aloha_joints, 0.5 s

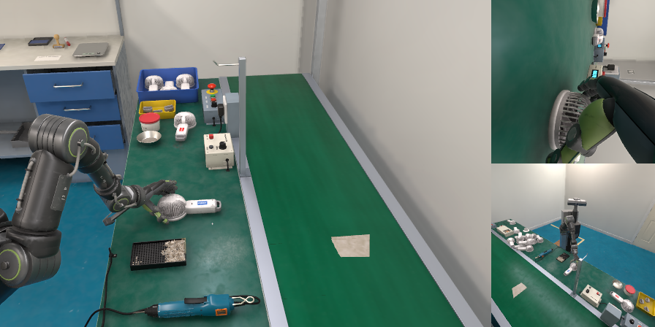R joints 147 -2 8 123 35 38 -74, 535 -167 20, 35 -60 -72, 90 43 8, 83, tips 16 -12 107, 25 111 103, 7 112 108, -12 112 104, -31 106 85. Torso joints 615. Camera -324 -798 856, 77 33 -55, 40 -92 0
[2.573, -0.031, 0.133, 2.139, 0.609, 0.657, -1.285, 1.00, 0.016, -0.012, 0.107, 0.025, 0.111, 0.103, 0.007, 0.112, 0.108, -0.012, 0.112, 0.104, -0.031, 0.106, 0.085, 0.615]

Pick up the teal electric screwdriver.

[2.563, -0.029, 0.132, 2.138, 0.601, 0.666, -1.278, 1.00, 0.016, -0.012, 0.107, 0.025, 0.111, 0.103, 0.007, 0.112, 0.109, -0.011, 0.112, 0.104, -0.032, 0.106, 0.085, 0.627]
